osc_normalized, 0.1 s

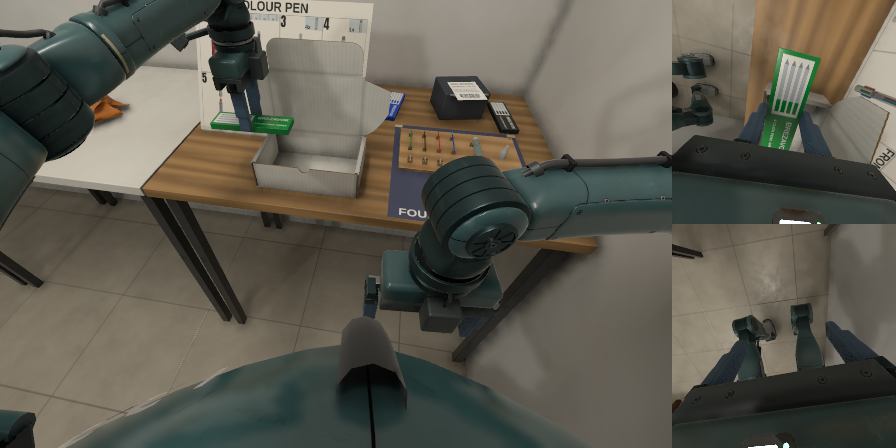R 276 -83 828, 0 0 -100, 0 -100 0, 110. L 624 211 905, 0 0 -100, 100 -8 0, 45. Base. Camera 107 7 1201, 66 5 -75, 8 -100 0

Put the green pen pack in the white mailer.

[0.000, 0.000, 0.000, 0.000, 0.000, 0.000, -1.00, 0.008, -0.138, -0.045, -0.001, 0.000, -0.010, 0.22, 0.000, 0.000, 0.000]
